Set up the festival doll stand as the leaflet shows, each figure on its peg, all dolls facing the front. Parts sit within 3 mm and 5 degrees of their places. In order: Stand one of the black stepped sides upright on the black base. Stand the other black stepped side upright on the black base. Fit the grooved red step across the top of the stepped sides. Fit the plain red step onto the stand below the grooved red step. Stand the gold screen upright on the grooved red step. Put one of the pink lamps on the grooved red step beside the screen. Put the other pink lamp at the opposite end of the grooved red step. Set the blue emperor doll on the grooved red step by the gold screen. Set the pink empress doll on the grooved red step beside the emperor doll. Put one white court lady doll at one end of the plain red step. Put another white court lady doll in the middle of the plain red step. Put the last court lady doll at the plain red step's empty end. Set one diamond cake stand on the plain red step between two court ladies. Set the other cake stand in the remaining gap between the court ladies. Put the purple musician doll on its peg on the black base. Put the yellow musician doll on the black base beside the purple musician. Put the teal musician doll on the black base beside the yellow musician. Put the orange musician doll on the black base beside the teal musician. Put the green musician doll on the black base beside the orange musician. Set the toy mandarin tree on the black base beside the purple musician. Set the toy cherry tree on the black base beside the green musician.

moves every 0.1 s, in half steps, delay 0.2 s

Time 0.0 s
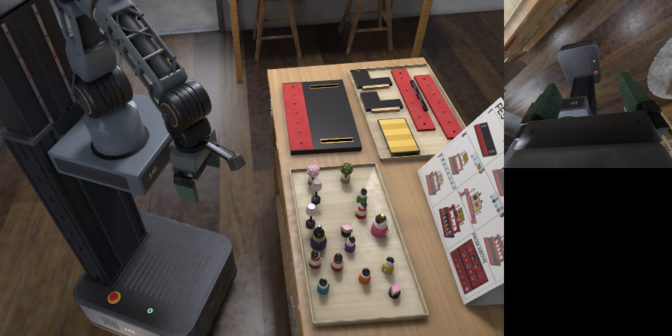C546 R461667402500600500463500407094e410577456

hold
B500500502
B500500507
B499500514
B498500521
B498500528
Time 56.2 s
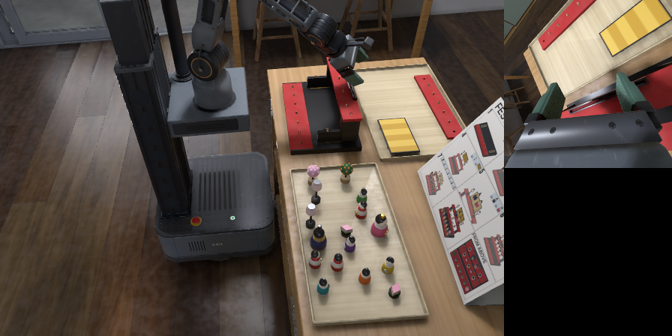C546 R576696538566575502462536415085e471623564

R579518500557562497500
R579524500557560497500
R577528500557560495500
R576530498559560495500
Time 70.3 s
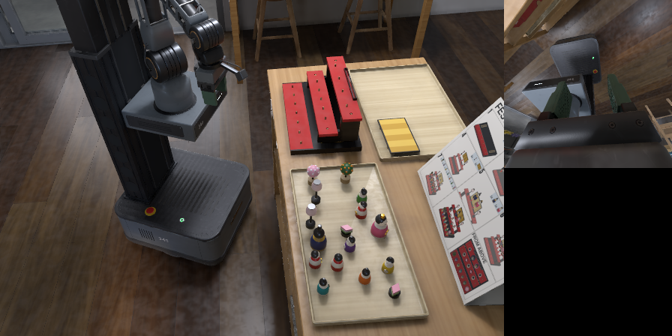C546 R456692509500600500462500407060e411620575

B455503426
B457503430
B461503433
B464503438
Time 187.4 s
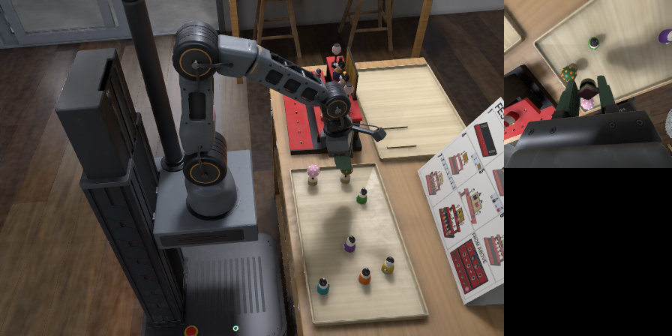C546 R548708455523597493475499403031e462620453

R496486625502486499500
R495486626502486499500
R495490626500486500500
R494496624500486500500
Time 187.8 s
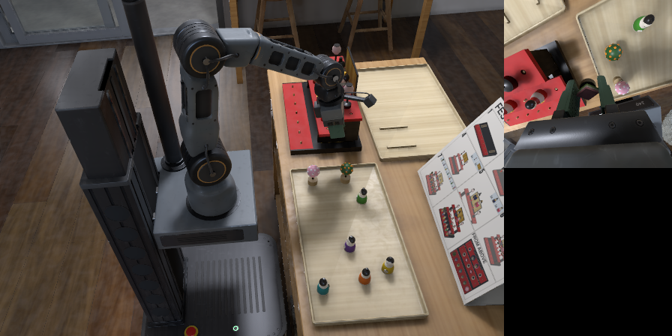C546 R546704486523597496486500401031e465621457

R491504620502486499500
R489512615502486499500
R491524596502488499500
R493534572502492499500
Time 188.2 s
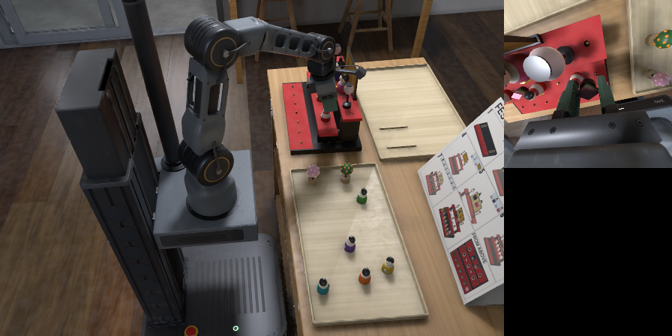C546 R544703512524597499497499400031e472623466

R495538543502496499500
R497538519
R500534506
R501526502
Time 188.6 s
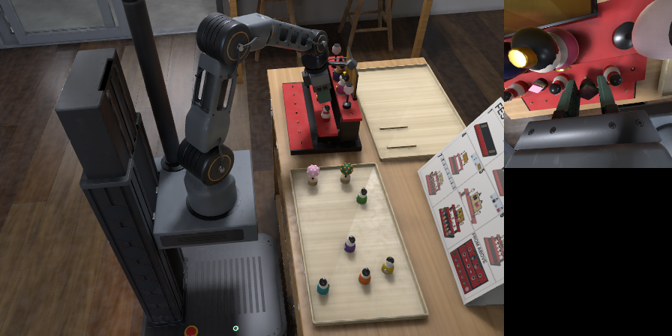C546 R543710525524597500502500400031e476625471

R500514500
R500504500
hold
hold
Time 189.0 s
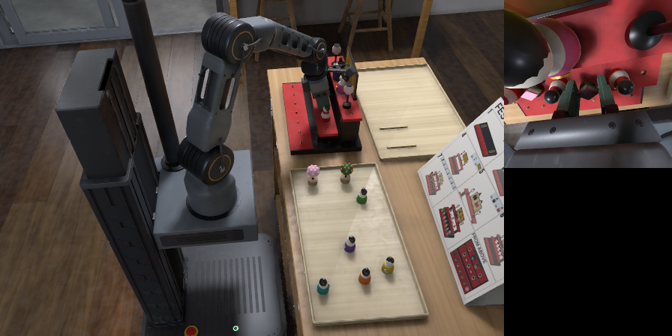C546 R543715526524597501502500400031e478626474

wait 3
R500500500
R500502500
R502504499499500498500
R502506499
R500506500
R500506500
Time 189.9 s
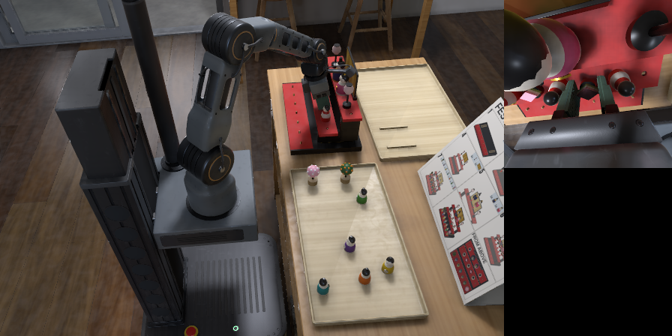C546 R543716526525597500502500400031e478626474

R500508500
R500508500
R500508500
R500508500
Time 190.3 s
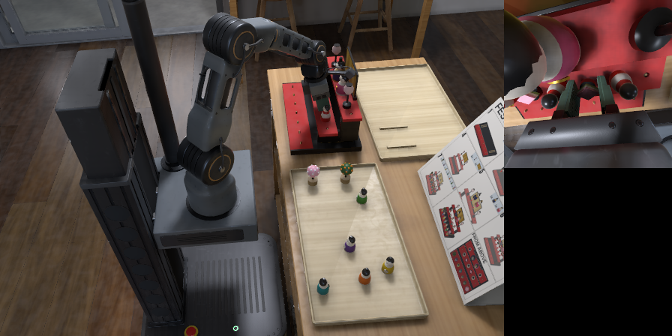C546 R543717526525597500502500400031e478627474

R500508500
R499506498
R499506498
hold
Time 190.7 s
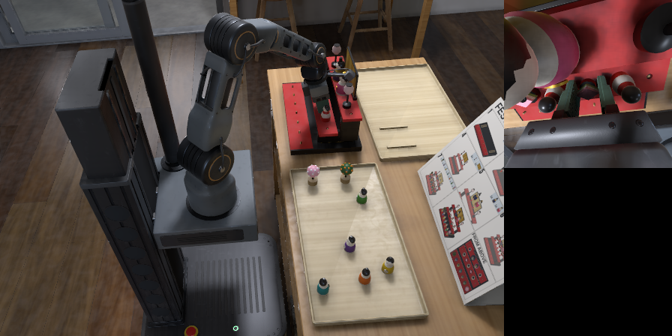C546 R543719526525597500502500400031e479627475

hold
R500500500
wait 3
R500500500500500500510
R500500500500500500508
hold
hold
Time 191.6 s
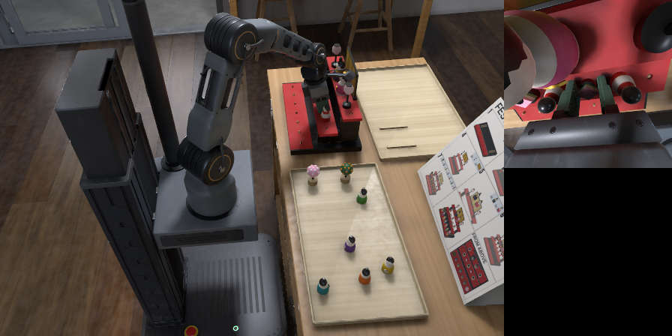C546 R543719526525597500502500400031e479627475

hold
hold
R500494500
R500478500
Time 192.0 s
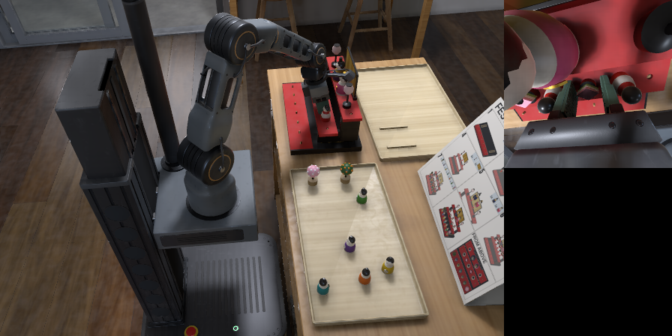C546 R543719526525597500502500400039e479627475

R499462498
R498450494
R495448483
R487458460499500502500
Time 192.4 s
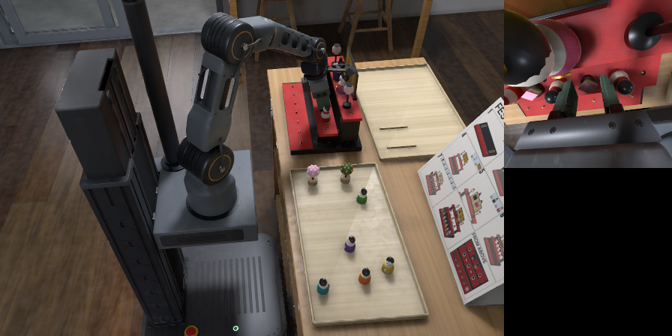C546 R543712525525597500502500400039e476625472

R481472437499498504500
R478486411500498506500
R479498392498498507495
R483506382498498507500
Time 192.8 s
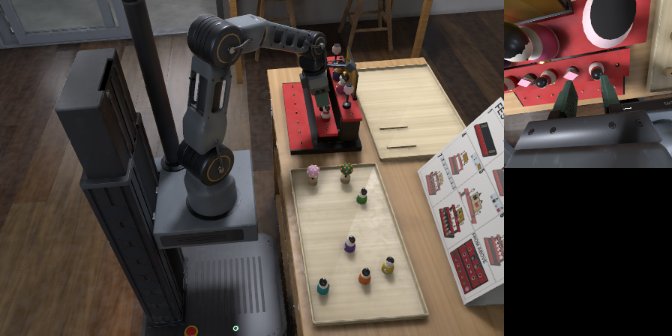C546 R539705512522597500503500400039e469622463

R490510378498496509500
R498512376498496509500
R504514377498498507500
R508516378498498507500
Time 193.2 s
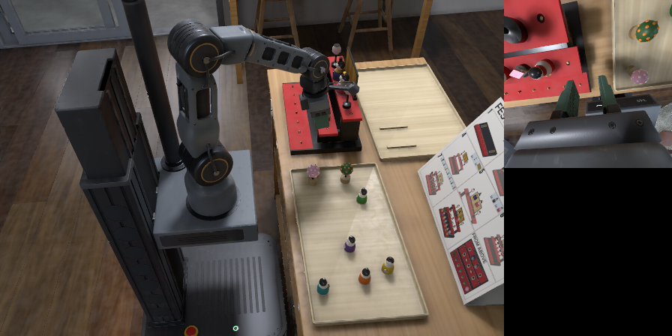C546 R537707485517599500506499400034e460620454

R513516378498496509500
R519514377498496509500
R521514376498498507500
R521516378498498507500
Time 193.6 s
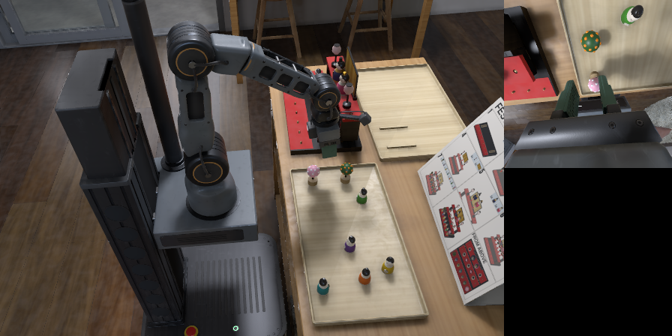C546 R539710462512599501508500400034e459620453

R521516378498496507500
R522514376498496507500
R521514376498498507500
R518516381498498507500
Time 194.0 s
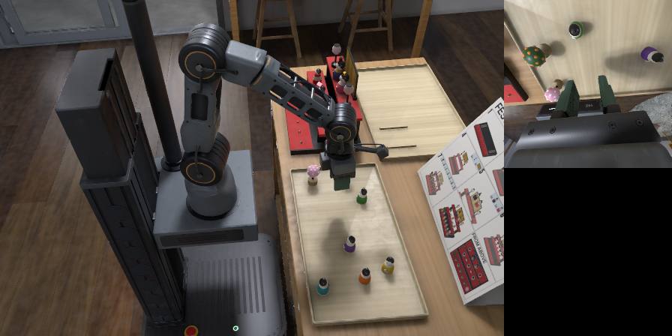C546 R543713435506600500511500401034e467621451

R515516393500496506500
R510514414499498504500
R506514438499498504500
R503512464
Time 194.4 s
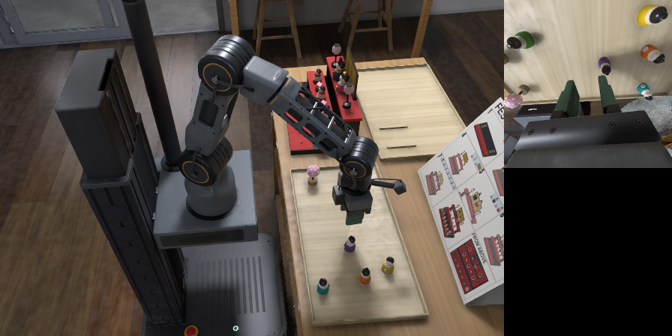C546 R547716409501600501513501401034e480625441

R502508483498500501500
hold
hold
hold
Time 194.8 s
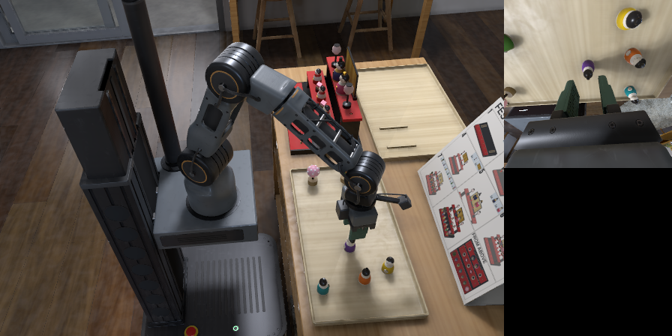C546 R547718404500600500513500401034e482626439

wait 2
R500506500500502500500
R498512501500504500500
R496524501500506500500
R496536499500508500500
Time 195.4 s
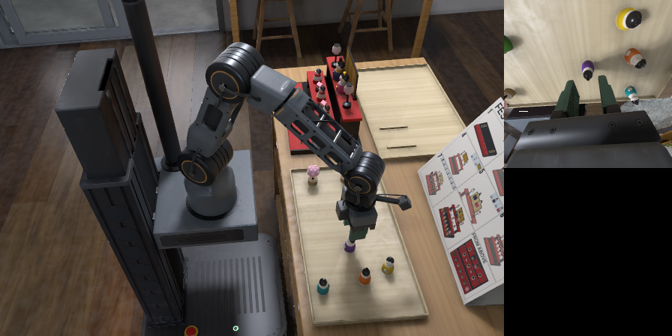C546 R547719404500600500512500401034e483626438

R498544499
R500544500500502500500
R500532500
R500518500500500500477
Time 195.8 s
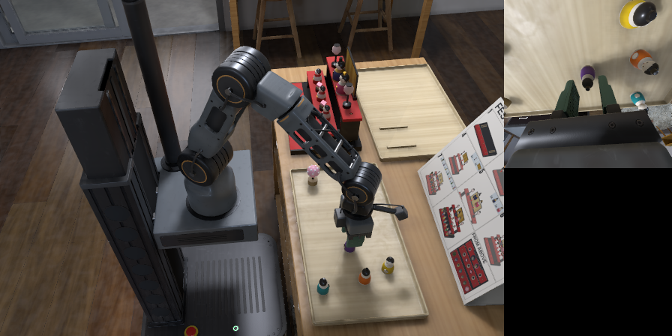C546 R546728404500600500508500400034e487628436

R500506500
hold
hold
hold
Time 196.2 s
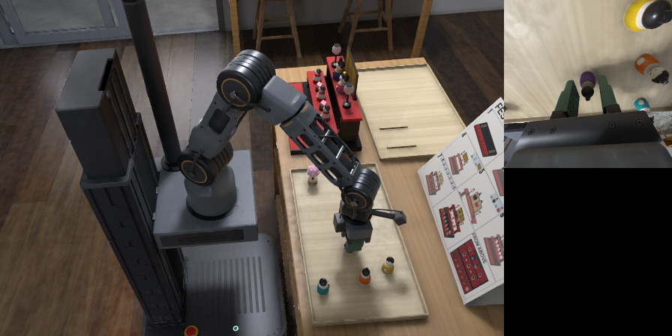C546 R546731404500600500508500400030e488629436

hold
hold
R499490502500500500493
R498480509500500500504
R497472526
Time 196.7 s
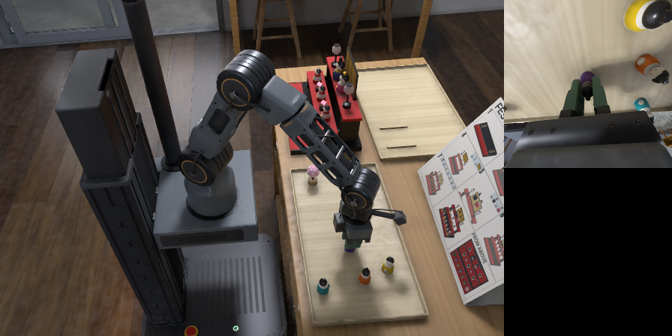C546 R546731404500600500508500400017e488629436

R494470547
R489468573500502500500
R485466597
R485466612
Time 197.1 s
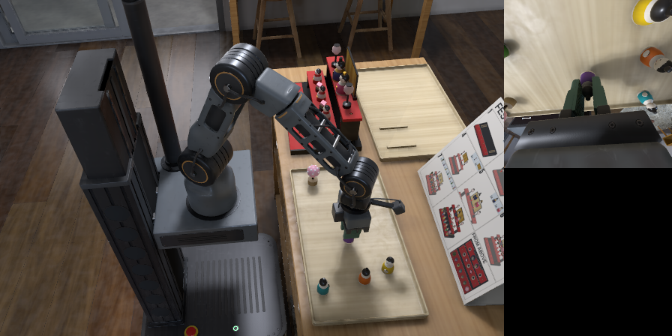C546 R545724412500600500508500400017e481625442

R482466619
R481468621
R481470621500502500500
R483474621
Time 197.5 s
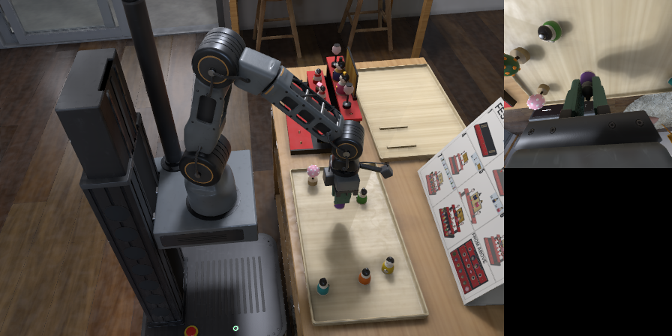C546 R541717437500600499507499400017e470621451

R483478623502502501500
R481486623
R483492621
R483494621502502499500
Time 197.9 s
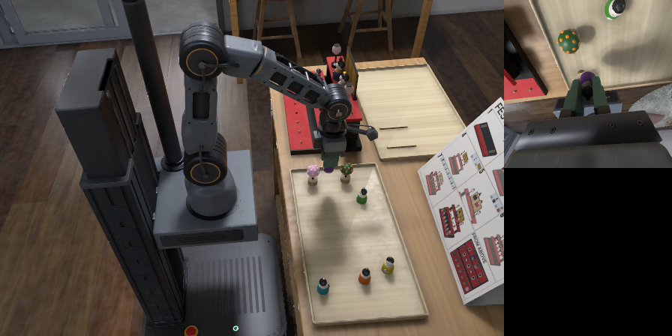C546 R538712460500600499506499400017e465621453

R483496623
R481498623
R483500623
R483504623502502499500
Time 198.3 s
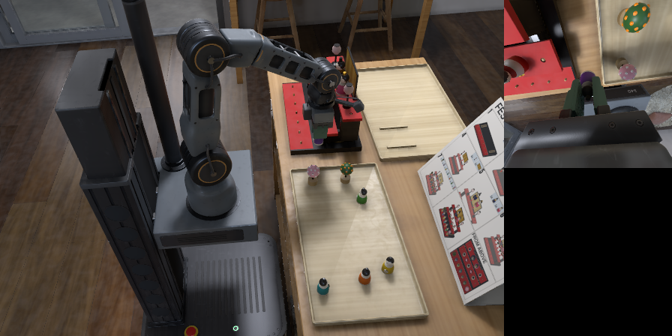C546 R534710487500600499505499400017e466621457

R483508623
R483512623
R482518625
R482522625500502500500
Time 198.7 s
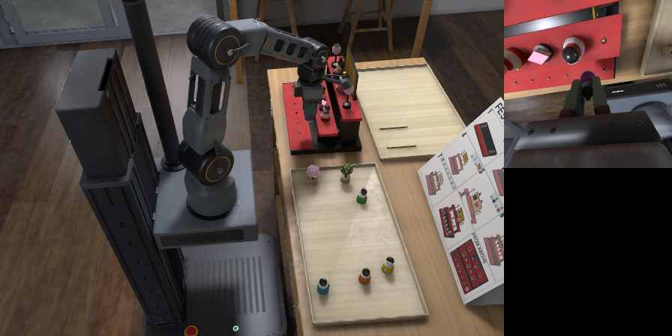C546 R529711517500600500504500400017e474624469

R483526623
R484528618
R485528612502502501500
R487526590
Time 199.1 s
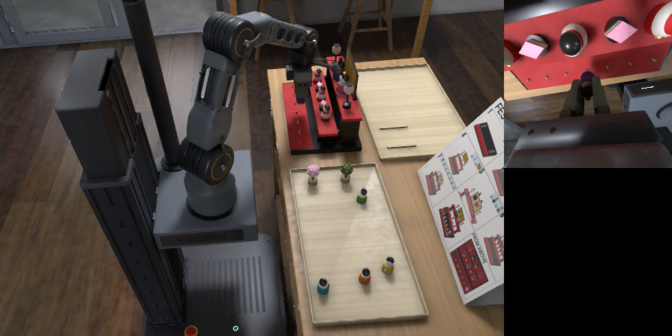C546 R525716544500600499503499400017e480631485

R492526569
R494522541
R499518519
R500508506
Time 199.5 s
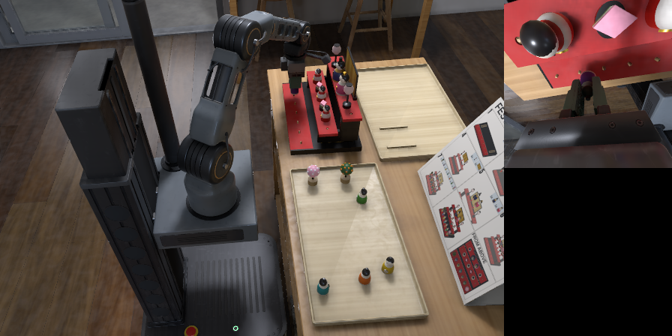C546 R522721562500600499502499400017e482639496

hold
R500500500
hold
hold
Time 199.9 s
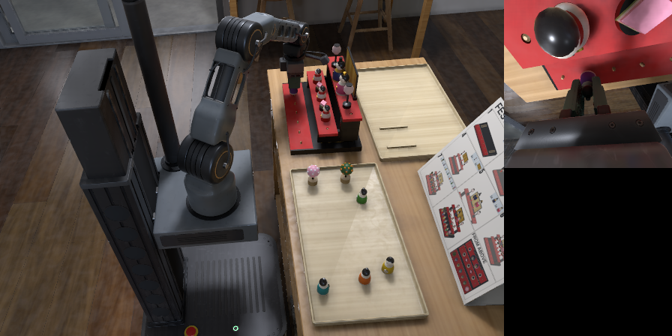C546 R522723563500600500502500400017e483639497

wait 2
R500500500
R500502500
R500504500
R500504500502500499500
R500506500
R500506500
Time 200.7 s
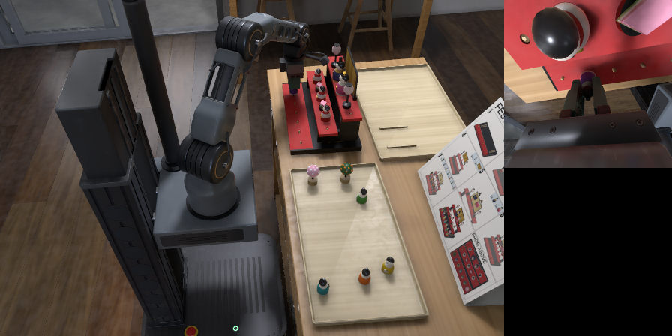C546 R522724563500600500502500400017e483639497

R500508500
R500508500
R500508500
R500508500
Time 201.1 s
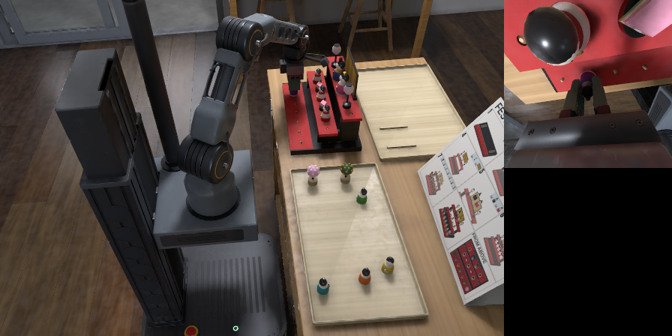C546 R522726563500600501502501400017e483640497

R499508498
R499506498
R500504500
R500504500
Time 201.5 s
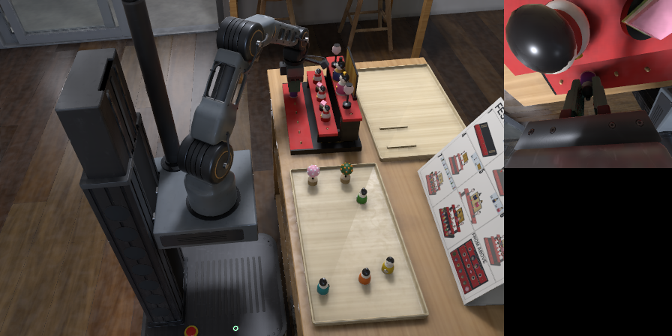C546 R522727563500600501502501400017e483640497

hold
hold
R500500500
hold
hold
hold
R500500500500500500510
R500500500500500500508
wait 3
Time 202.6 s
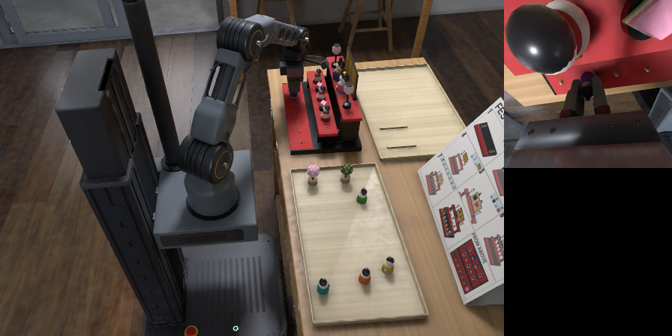C546 R522727563500600501502501400021e483640498

hold
R500496500
R500486500
R499476496500498500500
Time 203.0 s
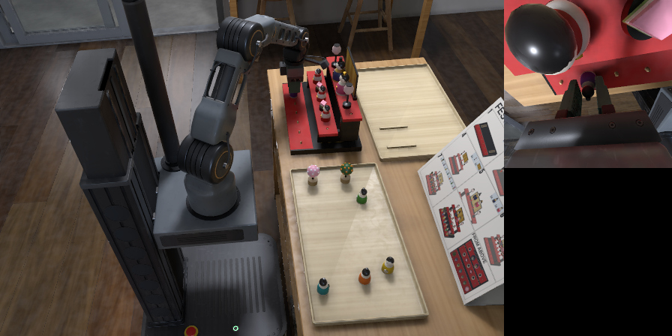C546 R522727563500600501502501400025e483640498

R500470485
R500470469500496500500
R499476444500490500500
R503482418500486500500
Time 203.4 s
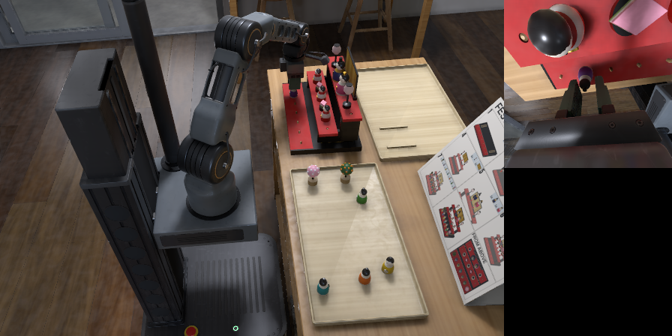C546 R522721560500600501504501400025e481637494

R505488397500484500500
R508494384500482500500
R513498378498482501500
R517498377498482501509
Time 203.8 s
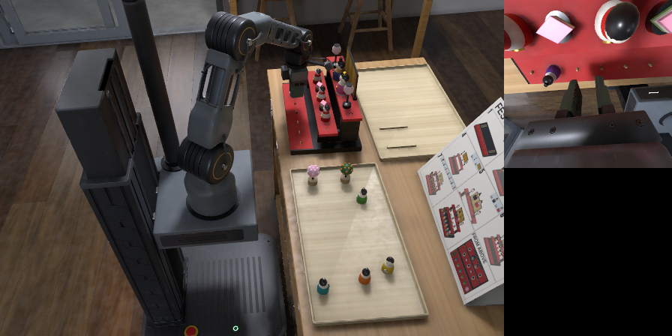C546 R523718538500600501516501401025e477628479

R521498378498480499500
R524498380499480498500
R528500381498482501500
R530500380498482501500
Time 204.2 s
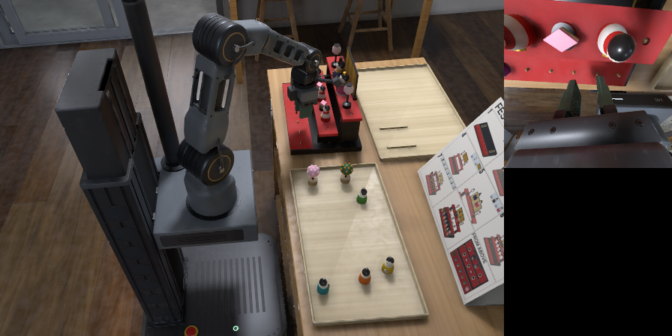C546 R527718515500600501529501404033e474624469

R534500381498480501500
R534500381498480501500
R537500382498480501500
R541500381498482499500
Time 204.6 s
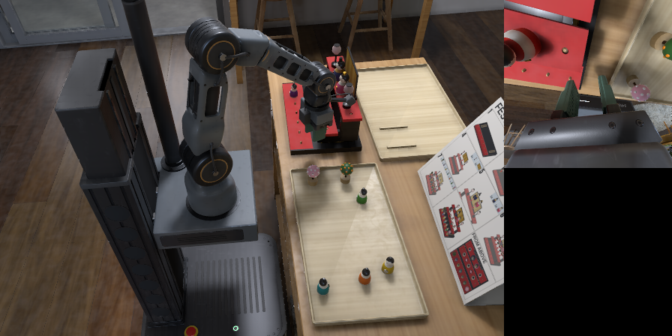C546 R535718485500600501544501410034e470622458

R542500381498482499500
R541500383498480501500
R543500383500480500500
R545500382499480498500
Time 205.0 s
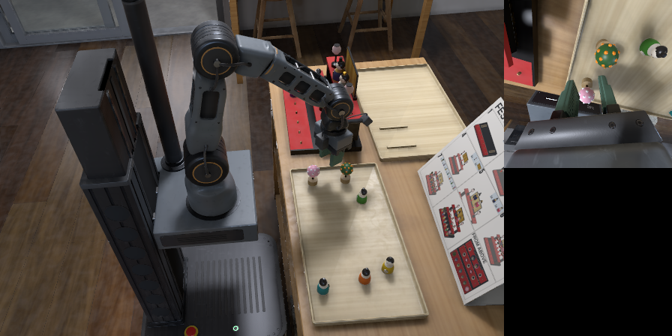C546 R543718460500600501557501418034e473622454

R543502383498482499500
R543502383498482501500
R545500382498480501500
R544500380498480499500
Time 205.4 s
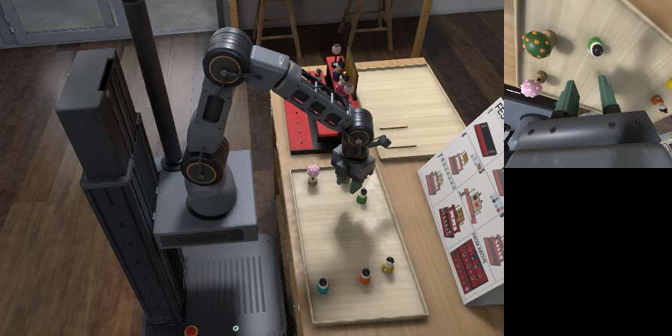C546 R552718434500600501568501427034e481624448

R541500381498480499500
R541502381498482501500
R538502386498482501500
R532502396499484498500
